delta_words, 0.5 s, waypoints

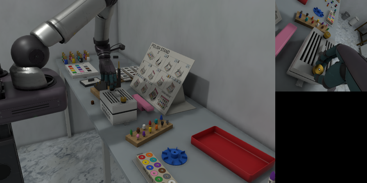R -126 474 1148, 0 100 1, 35 1 -94, 18, tips 14 29 124, 24 62 126, 7 62 125, -10 40 61, -21 40 54. Base. Camera 599, 0 40 92, 100 -1 0

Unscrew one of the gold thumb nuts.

R right 1 away 1 ccw 72 close 15t503525491i497485495m499490495r500500497l500501498 B500500500
